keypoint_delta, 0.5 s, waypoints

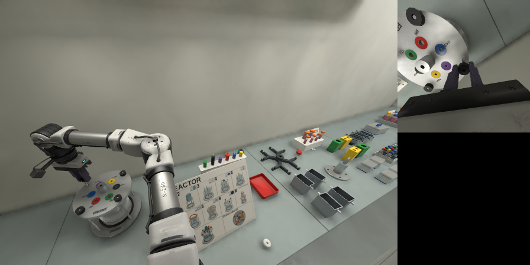R -489 477 358, 1 100 0, -100 1 8, 24. Base. Camera 700, 0 56 83, 100 0 0

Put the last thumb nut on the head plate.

R498509494476501502524500499 B500500500
